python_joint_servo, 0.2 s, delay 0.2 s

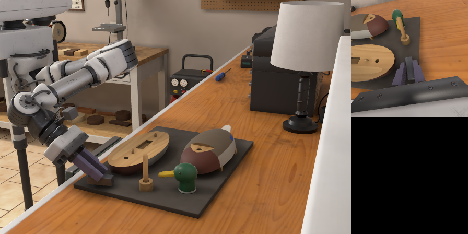R joints -20 109 95 111 119 101 -115, 771 -194 1065, 68 34 -65, 45 -89 0, 20. Torso joints 674. Base. Camera 1457 -775 1508, -59 74 -33, 79 62 -1
arm.servo_j([-0.351, 1.900, 1.655, 1.932, 2.072, 1.765, -2.007])
arm.gripper.move(0.020)
torso.move(0.674)
base.move(0.000, 0.000, 0.000)

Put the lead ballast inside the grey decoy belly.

arm.servo_j([-0.486, 1.961, 1.519, 1.998, 2.032, 1.677, -1.842])
arm.gripper.move(0.012)
